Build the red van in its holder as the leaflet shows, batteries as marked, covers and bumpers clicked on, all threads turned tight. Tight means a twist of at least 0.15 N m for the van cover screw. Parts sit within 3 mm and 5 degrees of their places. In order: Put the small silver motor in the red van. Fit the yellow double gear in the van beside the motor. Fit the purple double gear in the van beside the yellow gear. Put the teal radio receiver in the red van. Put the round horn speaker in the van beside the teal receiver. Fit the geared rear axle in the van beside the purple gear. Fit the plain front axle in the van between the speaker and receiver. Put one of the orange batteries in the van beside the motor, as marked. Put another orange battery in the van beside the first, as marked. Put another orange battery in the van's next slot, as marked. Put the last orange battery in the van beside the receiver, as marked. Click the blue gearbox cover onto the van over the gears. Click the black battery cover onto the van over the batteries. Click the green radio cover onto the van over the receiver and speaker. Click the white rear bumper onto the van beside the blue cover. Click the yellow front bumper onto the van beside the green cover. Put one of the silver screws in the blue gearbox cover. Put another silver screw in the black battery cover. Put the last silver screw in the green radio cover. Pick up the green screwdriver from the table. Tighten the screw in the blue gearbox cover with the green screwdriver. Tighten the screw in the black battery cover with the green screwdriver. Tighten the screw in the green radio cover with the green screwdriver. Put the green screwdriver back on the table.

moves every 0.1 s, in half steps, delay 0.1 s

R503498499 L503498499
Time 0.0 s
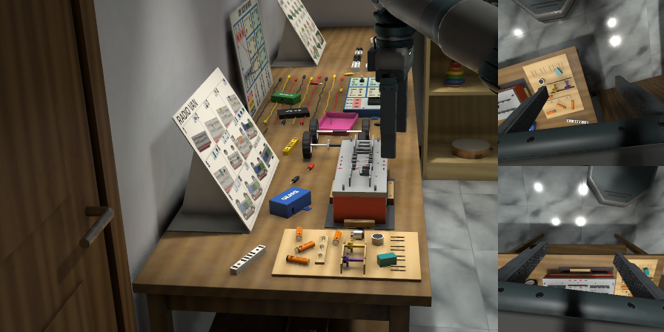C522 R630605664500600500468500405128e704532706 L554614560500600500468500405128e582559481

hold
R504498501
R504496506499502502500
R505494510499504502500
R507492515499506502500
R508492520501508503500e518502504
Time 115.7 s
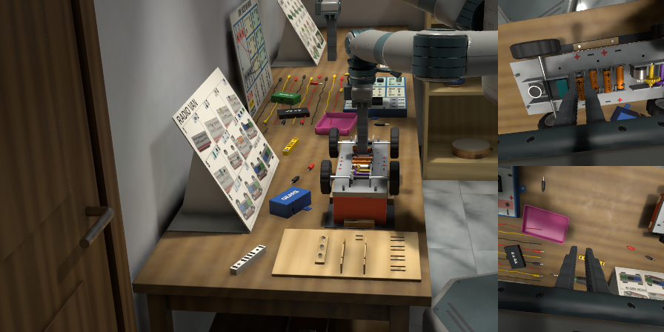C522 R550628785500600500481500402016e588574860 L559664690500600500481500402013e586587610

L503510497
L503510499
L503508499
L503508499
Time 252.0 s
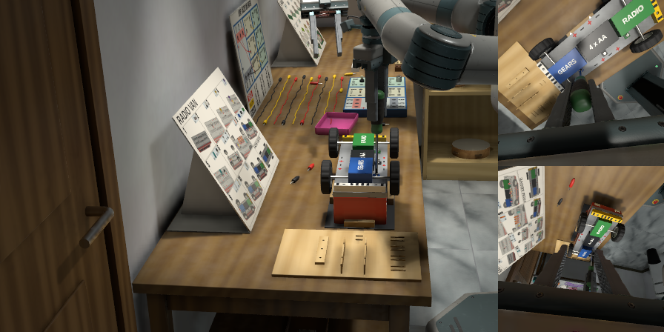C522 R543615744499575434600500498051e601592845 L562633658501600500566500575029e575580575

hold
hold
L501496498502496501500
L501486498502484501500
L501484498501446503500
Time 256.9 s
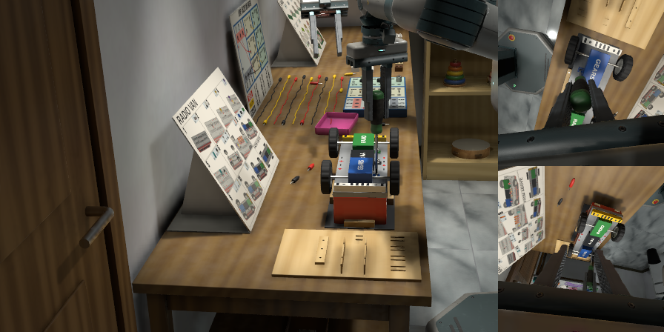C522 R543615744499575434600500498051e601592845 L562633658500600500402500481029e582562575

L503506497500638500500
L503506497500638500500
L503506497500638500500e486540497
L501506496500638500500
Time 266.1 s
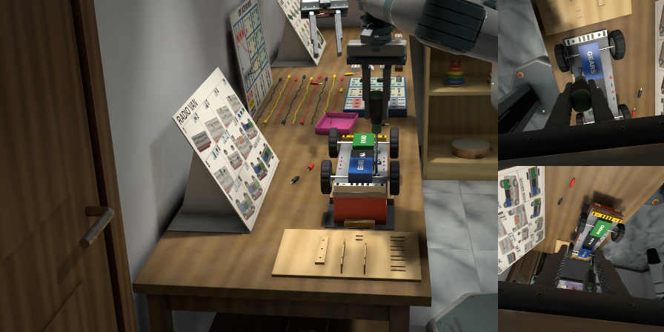C522 R543615744499575434600500498051e601592845 L562633658499600500404500529029e581564575

L503508497500546500500
L503508497500544500500
L503508497500544500500
L503508497501544498500
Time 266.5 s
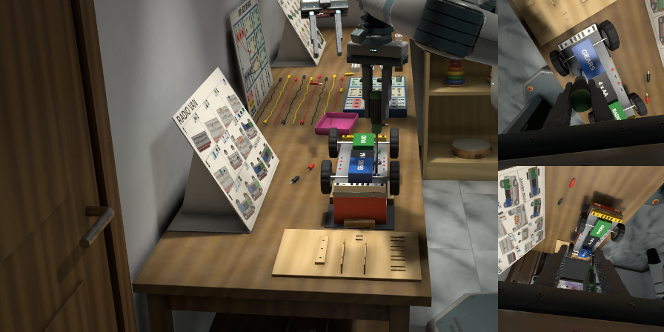C522 R543615744499575434600500498051e601592845 L562633658499600500415499553029e580566575

L501506496500544500500
L503506497500544500500
L503506497500544500500e496512500
L503506499500546500500
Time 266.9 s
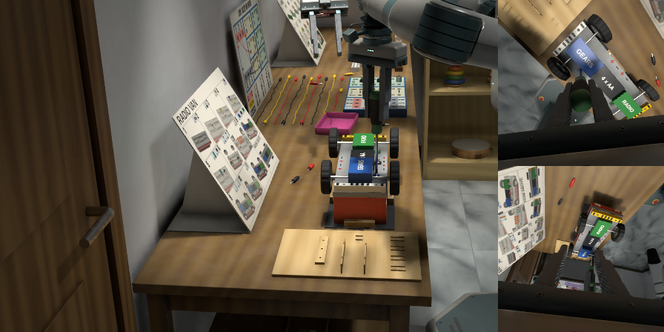C522 R543615744499575434600500498051e601592845 L562633658499600500431499572029e580568574

L501506498500546500500
L501506498500546500500
L501506496500546500500
L503506497500546500500
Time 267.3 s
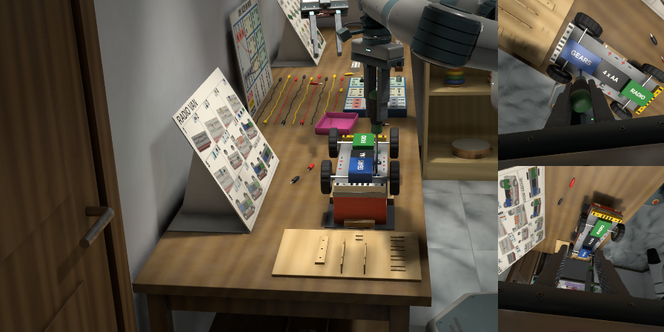C522 R543615744499575434600500498051e601592845 L562633658500600500452500588029e579570575

L503506497500546500500e496512500
L503506497500546500500
L501506498500544500500
L501506498500544500500
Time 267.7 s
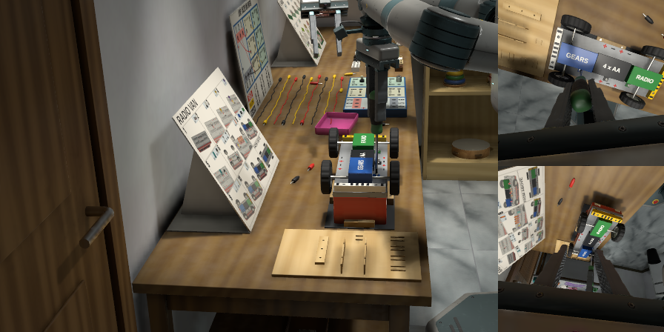C522 R543615744499575434600500498051e601592845 L562633658500600500476500597029e579571574

L501506498500546500500
L501506496499546502500
L501506496499546502500
L501506496499544502500e496512500
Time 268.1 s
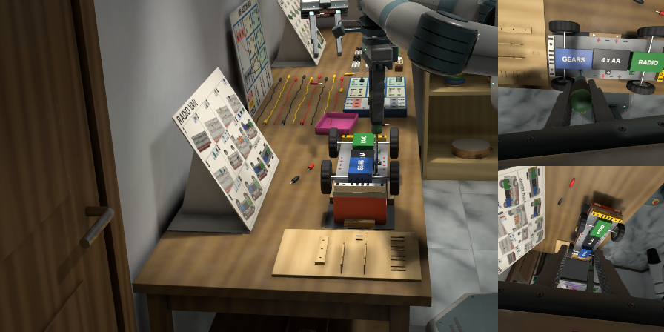C522 R543615744499575434600500498051e601592845 L562633658500600500502500600029e578573575

L501506498499546502500
L501506498499546502500
L501506498499546502500
L501506498499544502500
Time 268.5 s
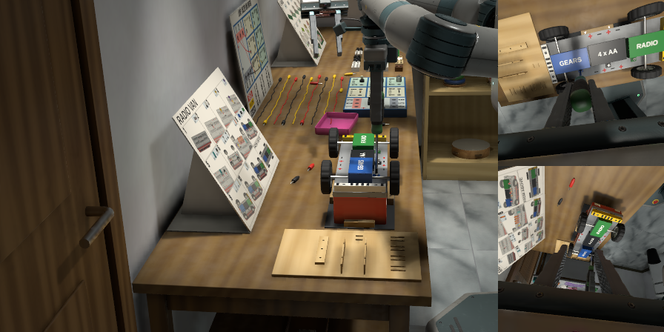C522 R543615744499575434600500498051e601592845 L562633658500600500527500596029e577575575

L501506496500544500500
L501506496500546500500e498510499
L501506498499546502500
L501506498499546502500
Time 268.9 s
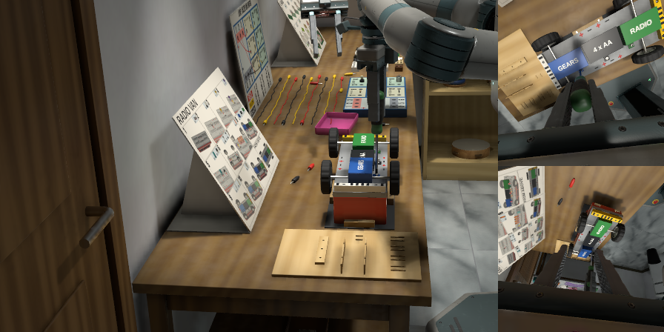C522 R543615744499575434600500498051e601592845 L562633658501600500551500586029e577576575

L501506498499542502500
L499506497502532501500
hold
hold
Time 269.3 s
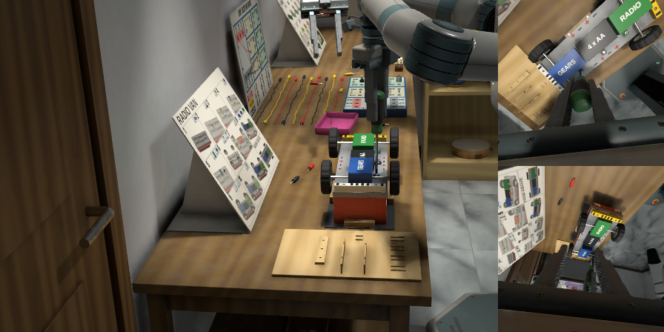C522 R543615744499575434600500498051e601592845 L562633658501600500567500574029e576577575

L501506498
hold
L501504498499500502500
L501496498499496502500
L501486498499484502500
L501484498499446502500
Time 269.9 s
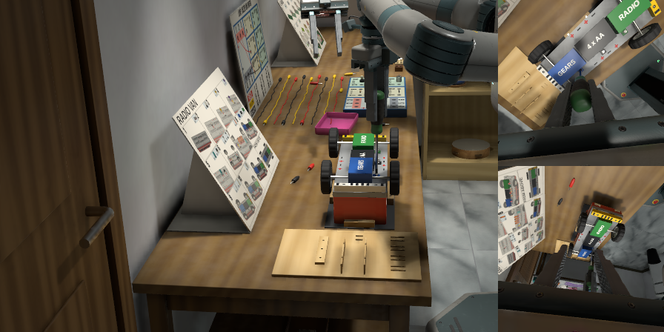C522 R543615744499575434600500498051e601592845 L562633658501600500568499573029e576577575

L501486498499408502500e509472499
L503494499499380502500e511466498
L503498499500370500500
L503498499500368500500
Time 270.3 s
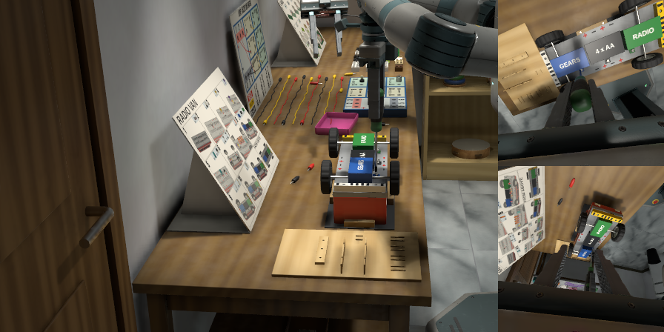C522 R543615744499575434600500498051e601592845 L562632658500600500530500595029e578573575

L503498499502368501500e511474500
L503498499500368500500
L503498499500366500500
L503498499500366500500e511468504
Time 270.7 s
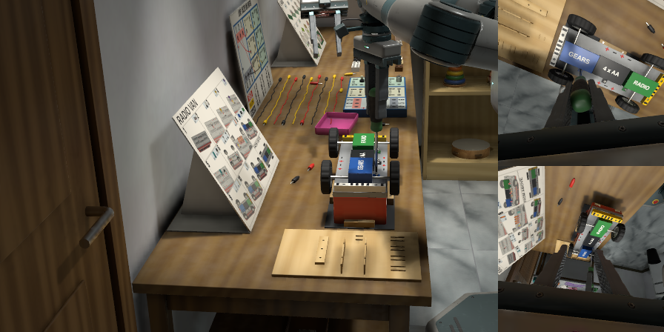C522 R543615744499575434600500498051e601592845 L562632658500600500454500589029e580568575

L503498499500366500500
L503498499500368500500
L504498500500368500500e511468504
L503498499500368500500
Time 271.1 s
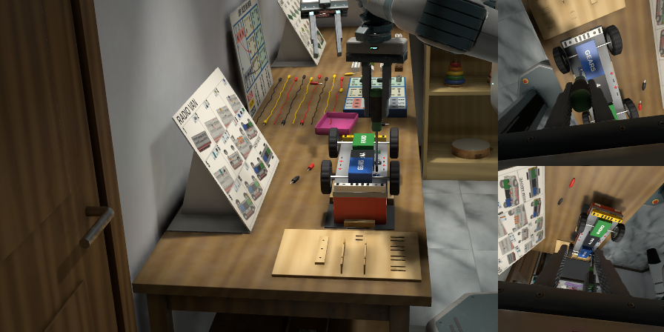C522 R543615744499575434600500498051e601592845 L562632658500600500404500528029e582563575

L503498499500366500500
L503498499500366500500e512466509
L503498499500366500500
L503496499500368500500
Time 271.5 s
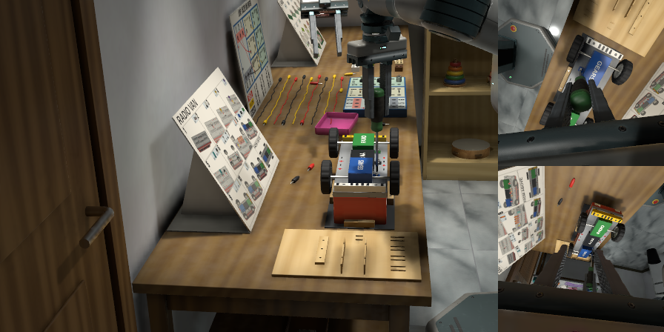C522 R543615744499575434600500498051e601592845 L562632658500600500408500460029e584557576

L503496499500368500500e515464512
L501498498500366500500
L501498498500366500500e516460514
L502498501502366501500
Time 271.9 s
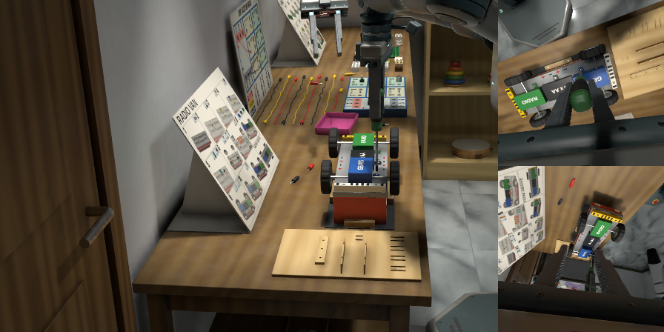C522 R543615744499575434600500498051e601592845 L562632658500600500473500404029e587551578

L502498501502368501500e517458517
L503498499500368500500
L503498499500374500500
L501504498500410500500
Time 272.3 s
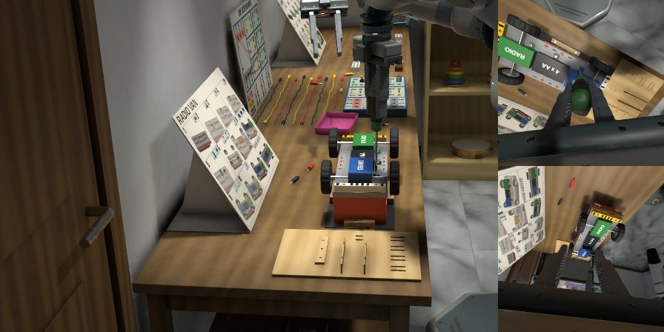C522 R543615744499575434600500498051e601592845 L562632658500600500550500414029e590543580

L503510499
L503512499
L503510499
hold
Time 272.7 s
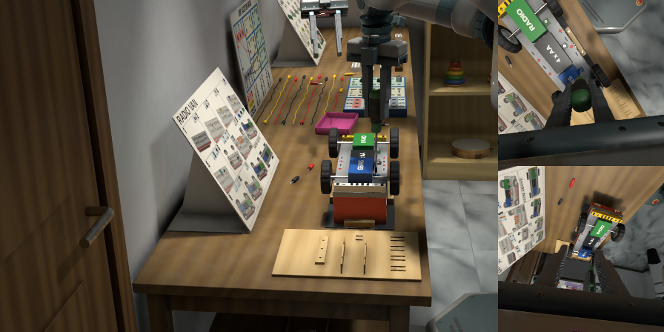C522 R543615744499575434600500498051e601592845 L562633658500600500580500439029e591541582

L501510498500500500500
hold
hold
hold
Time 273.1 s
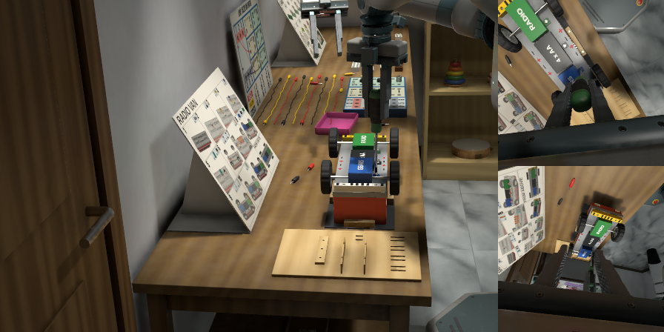C522 R543615744499575434600500498051e601592845 L562633658500600500580500440029e591540582

L503510497502514501500
L503512497502530501500
L503512497502542501500e491518497
L503512499500546500500
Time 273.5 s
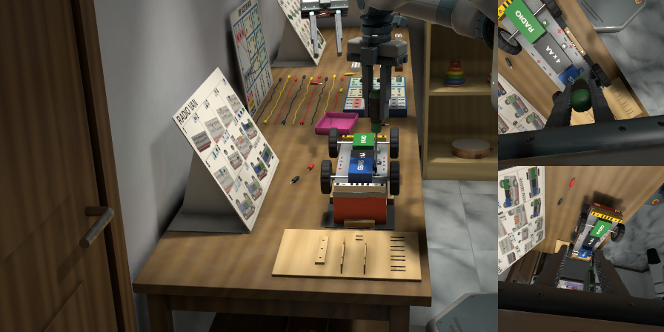C522 R543615744499575434600500498051e601592845 L562633658500600500576500435029e591541581

L503512499500546500500
L501512498500546500500
L501512496500544500500
L501512496500544500500
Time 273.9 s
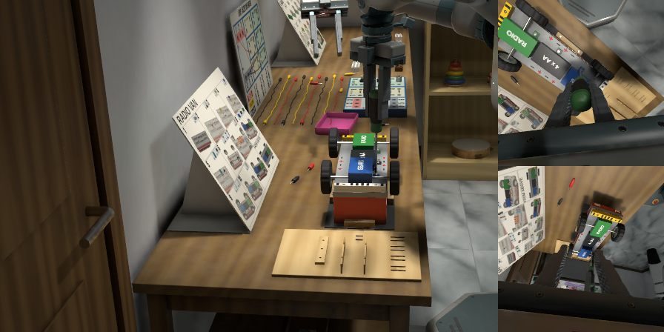C522 R543615744499575434600500498051e601592845 L562633658500600500557500418029e590543581

L503512497500546500500
L503512497500546500500
L503512497501546498500
L503512497501546498500e489520496
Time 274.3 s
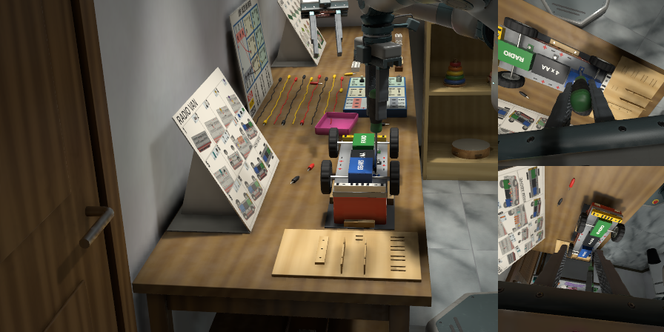C522 R543615744499575434600500498051e601592845 L562633658499600500534500406029e589546580

L503512497501546498500e491518497
L503512497501546498500
L503512497500546500500
L503512497501546498500
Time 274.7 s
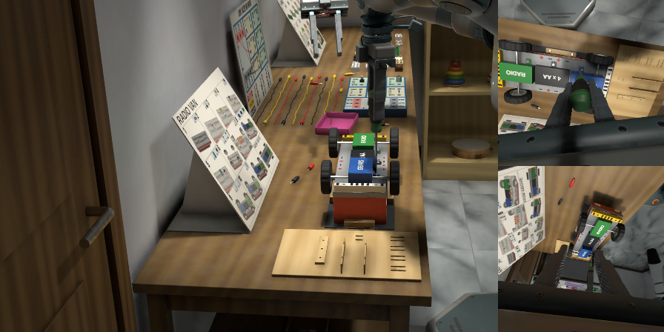C522 R543615744499575434600500498051e601592845 L562633658499600500509500400029e588548579

L503512497501546498500
L503512497501546498500
L503512497500546500500
L505512498500546500500
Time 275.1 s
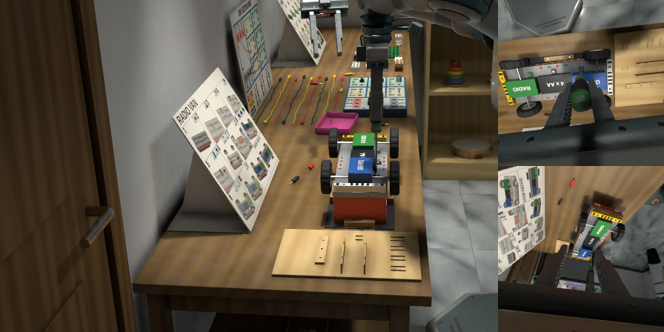C522 R543615744499575434600500498051e601592845 L562633658499600500483500402029e587550578

L503512497498546499500e489516500
L503512497499546497500e489516500
L503512497499546497500e489516500
L503512497501546498500e490518498
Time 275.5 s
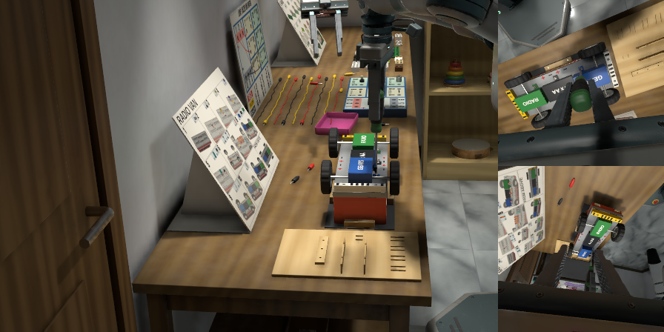C522 R543615744499575434600500498051e601592845 L562633658499600500458500409029e586552577

L503512497501546498500
L503512497500546500500
L503512497498546499500
L503512497498546499500
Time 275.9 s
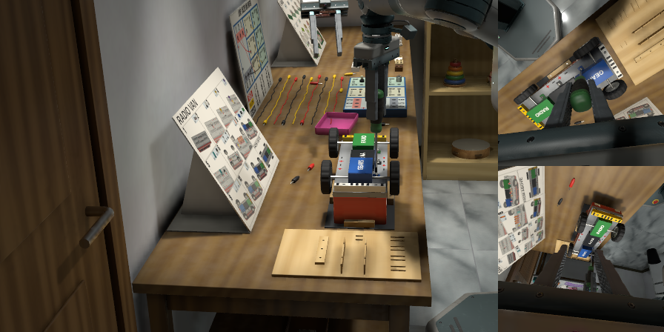C522 R543615744499575434600500498051e601592845 L562633658499600500438500421029e585554577

L503512497499546497500
L504512495501546498500
L504512495501546498500
L504512495500546500500
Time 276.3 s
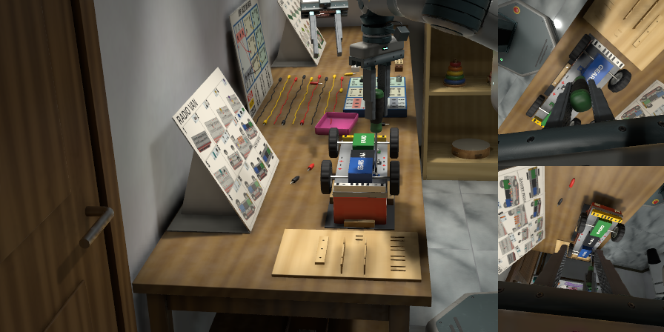C522 R543615744499575434600500498051e601592845 L562633658499600500418499443029e584556576

L503512497498546499500e491514501
L503512497498546499500
L503512497499546497500
L503512497499546497500
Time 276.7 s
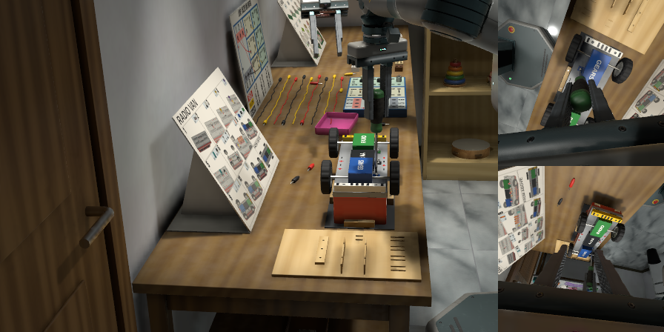C522 R543615744499575434600500498051e601592845 L562633658499600500406499466029e584558576

L503512497499546497500
L503512497498546499500
L504512495500546500500
L504512495500546500500e494516500
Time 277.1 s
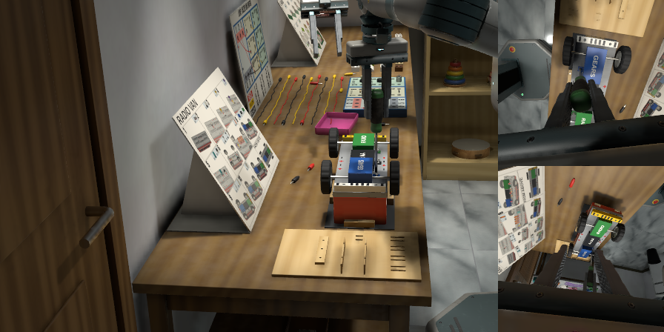C522 R543615744499575434600500498051e601592845 L562633658499600500400499492029e582560576

L504512495498546499500e492516499
L503512497498546499500e490514503
L503508499500546500500e493514502
L503508499501544498500
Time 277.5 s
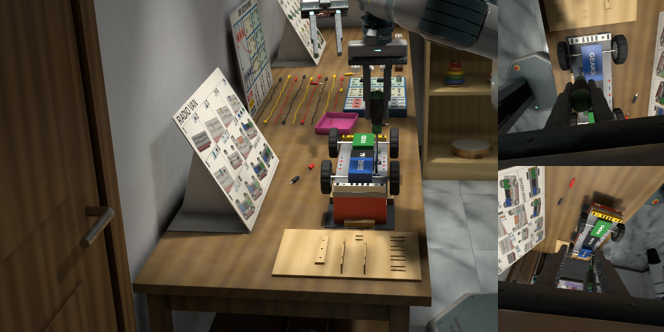C522 R543615744499575434600500498051e601592845 L562633658499600500402499518029e582562575

L503508497501544498500
L503508497501544498500
L503508497500546500500
L503508499500546500500
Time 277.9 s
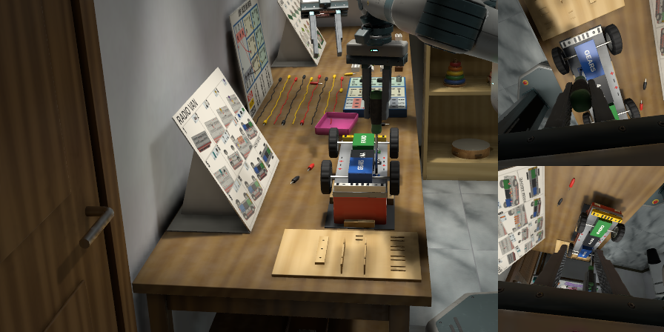C522 R543615744499575434600500498051e601592845 L562633658500600500409500542029e581564575

L503508499500546500500
L503508497500544500500
L503506497500544500500e496510500
L503506497500546500500
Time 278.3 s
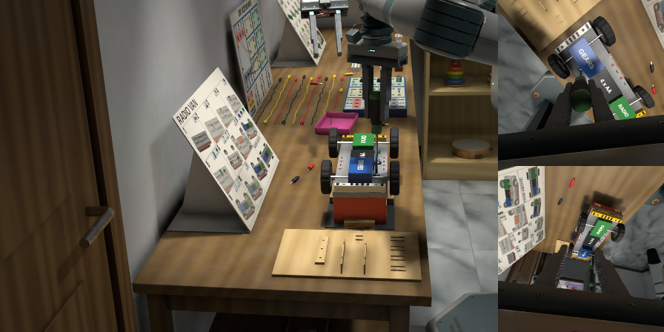C522 R543615744499575434600500498051e601592845 L562633658499600500424500564029e580566575

L501506498500546500500
L501506498500546500500
L501506498500546500500
L503506497500546500500
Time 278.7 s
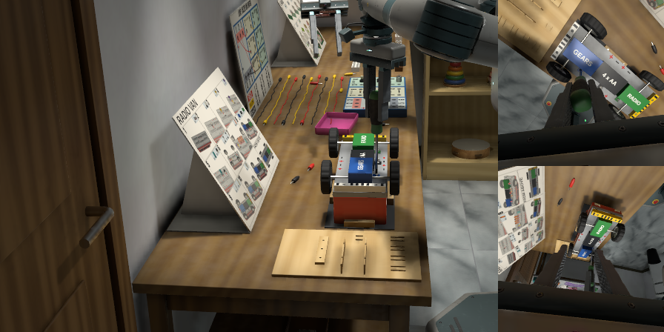C522 R543615744499575434600500498051e601592845 L562634658500600500443500582029e580567575

L503506497500546500500
L501506496500546500500
L501506496500546500500
L501506498500544500500e495510502
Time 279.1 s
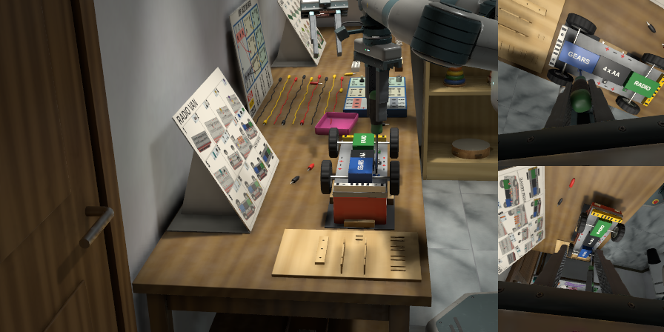C522 R543615744499575434600500498051e601592845 L562634658500600500466500594029e579570574

L501506498500536500500
L503506499499526502500
L503506497499520502500
L501506496499518502500
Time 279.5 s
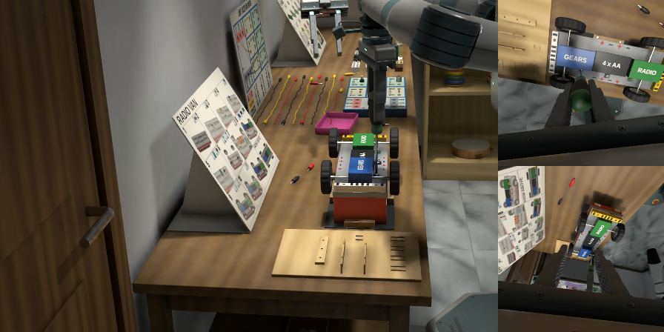C522 R543615744499575434600500498051e601592845 L562634658500600500486500599029e579570575

L501506496500518500500
L501506496500518500500
L501506498500526500500
L501506498499534502500
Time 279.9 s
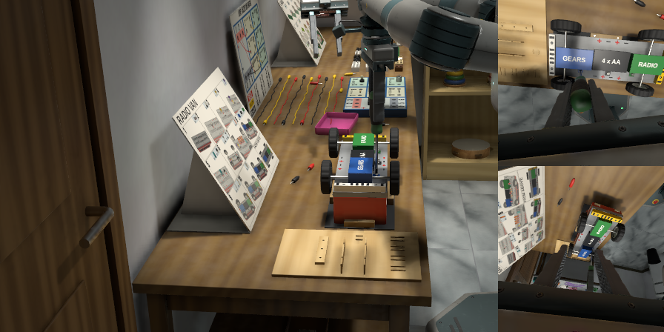C522 R543615744499575434600500498051e601592845 L562634658500600500496500600029e579571574

L501506498499542502500
L501506498499544502500
L501506496500546500500
L501506496500546500500e497508501
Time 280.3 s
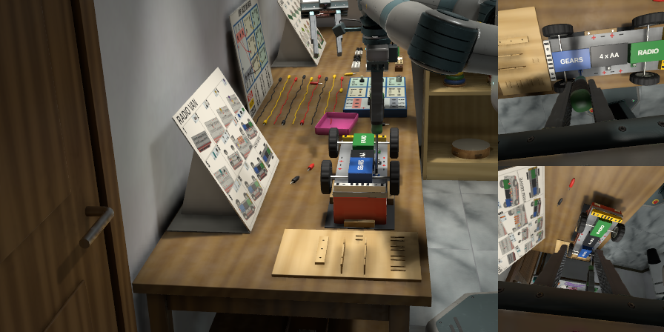C522 R543615744499575434600500498051e601592845 L562634658500600500514500599029e578573575

L501506496499546502500
L501506498499546502500
L501506498499546502500
L501506498500544500500
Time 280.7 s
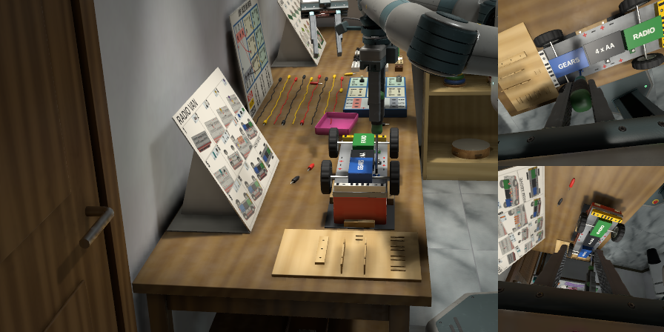C522 R543615744499575434600500498051e601592845 L562634658500600500542500591029e578574575

L499506497500532500500
hold
hold
hold
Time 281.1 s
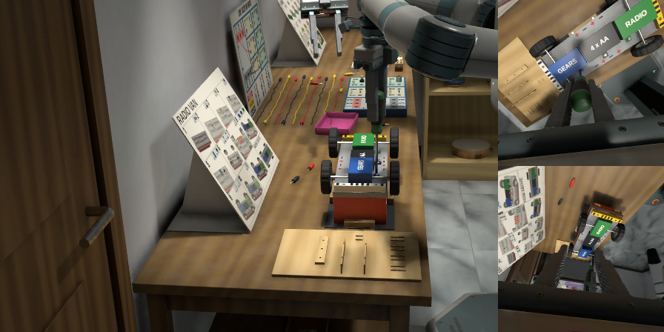C522 R543615744499575434600500498051e601592845 L562634658501600500559500581029e577575575

hold
L501506496501516503500
L501506496501528503500
L501506498501528503500
